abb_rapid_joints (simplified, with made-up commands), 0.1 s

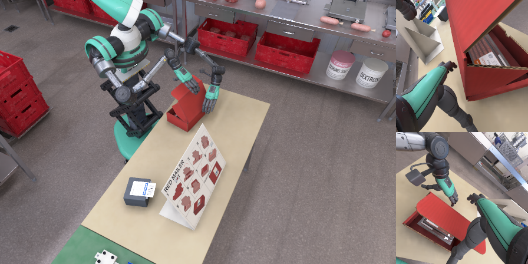R joints 71 18 -52 106 39 -107 55, 502 -6 1029, -7 0 -100, 99 8 -7, 96, tips 15 -36 106, 21 130 107, 4 130 109, -13 131 104, -31 125 84. L joints 71 22 -55 60 80 -78 -51, 606 100 876, -3 13 -99, -21 97 13, 96, tips 16 36 106, 23 -130 107, 4 -130 108, -12 -131 104, -31 -125 83. Torso joints 249. Base. Camera 1303 -983 2119, -38 52 -77, 80 60 1
T_ROB_R: MoveAbsJ [70.9,17.9,-51.6,105.9,38.7,-107.3,54.8], v10, fine, tool0;
T_ROB_R: g_MoveTo 96.0;
T_ROB_R: Set_thumb [15.0,-36.4,106.2];
T_ROB_R: Set_index [21.4,130.1,106.9];
T_ROB_R: Set_middle [3.7,129.9,108.6];
T_ROB_R: Set_ring [-12.8,130.5,104.3];
T_ROB_R: Set_little [-30.7,124.8,83.7];
T_ROB_L: MoveAbsJ [70.7,22.4,-55.1,59.8,79.6,-77.8,-50.9], v10, fine, tool0;
T_ROB_L: g_MoveTo 96.0;
T_ROB_L: Set_thumb [15.5,36.4,106.3];
T_ROB_L: Set_index [22.9,-129.9,106.6];
T_ROB_L: Set_middle [3.5,-129.9,108.0];
T_ROB_L: Set_ring [-12.4,-130.9,104.1];
T_ROB_L: Set_little [-30.7,-125.1,83.2];
Set_torso [249.2];
Set_base [0.0,0.0,0.0];

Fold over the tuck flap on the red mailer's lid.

T_ROB_R: MoveAbsJ [70.8,17.9,-51.7,106.0,38.7,-107.4,54.9], v10, fine, tool0;
T_ROB_R: Set_index [21.3,130.4,106.6];
T_ROB_R: Set_middle [3.7,129.5,109.3];
T_ROB_R: Set_ring [-12.9,130.9,104.1];
T_ROB_R: Set_little [-30.6,125.5,83.1];
T_ROB_L: MoveAbsJ [73.1,26.0,-52.9,62.6,81.4,-82.7,-50.7], v300, fine, tool0;
T_ROB_L: Set_thumb [15.5,36.6,106.2];
T_ROB_L: Set_index [21.3,-129.9,107.1];
T_ROB_L: Set_little [-30.4,-125.2,83.1];
Set_base [0.1,0.0,0.0];
